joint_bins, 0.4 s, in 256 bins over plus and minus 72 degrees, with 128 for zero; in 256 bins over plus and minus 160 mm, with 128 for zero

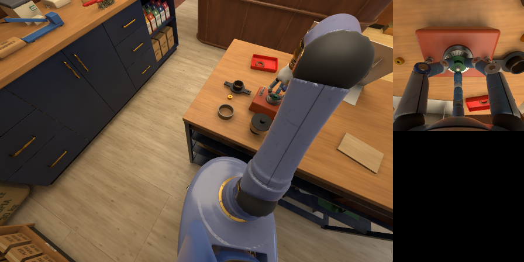R joints 5 26 -18 91 9 65 -62, 519 -148 114, 0 0 -100, 80 60 0, 23, tips 0 -19 146, 17 10 147, -19 10 147. Torso joints 462. Base. Head 8 62. Camera 4 160 628, 47 6 -88, 14 -99 0

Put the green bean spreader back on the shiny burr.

128 129 128 129 128 126 128 15 128 128 128 128 128 128 128 128 128 128 128 128 128 128 128
